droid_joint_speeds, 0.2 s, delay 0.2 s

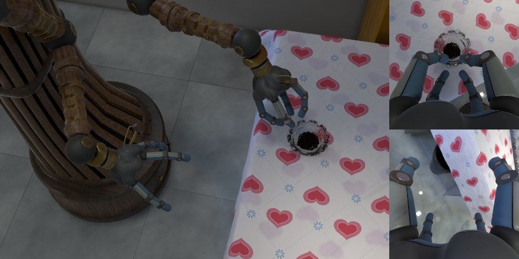R joints 81 -33 -22 125 34 -83 3, 458 -343 793, 71 18 -68, 33 -94 10, 195, tips 0 -110 179, 109 0 179, 0 109 179, -109 0 179. L joints -20 23 -6 82 5 -67 131, 805 -98 845, 54 -31 -78, 13 -89 44, 46, tips 0 33 179, 33 0 179, 0 -33 179, -33 0 179. Torso joints 417. Camera 814 -973 2276, -17 47 -87, 97 22 -7

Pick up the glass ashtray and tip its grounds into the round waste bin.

[0.00, 0.00, 0.00, 0.00, 0.00, 0.00, 0.00, 0.00, 0.000, 0.000, 0.000, 0.000, 0.000, 0.000, 0.000, 0.000, 0.000, 0.000, 0.000, 0.000, -0.03, 0.09, 0.01, -0.41, 0.01, 0.32, -0.02, 0.77, 0.000, 0.000, 0.000, 0.000, 0.000, 0.000, 0.000, 0.000, 0.000, 0.000, 0.000, 0.000, 0.000]
